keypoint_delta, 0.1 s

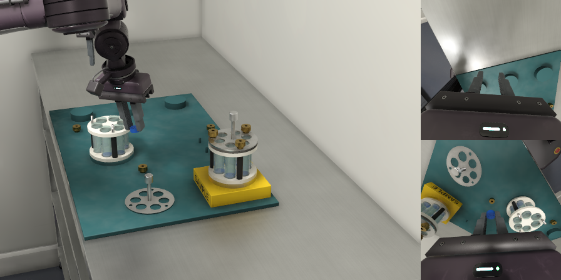R -166 610 1316, 15 98 16, -91 8 40, 19. L -303 618 1750, 0 100 0, 100 0 -2, 35. Base. Camera 748, 0 44 90, 100 0 0

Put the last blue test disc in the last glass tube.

R475500522491499512502499496 L500500500 B500500500
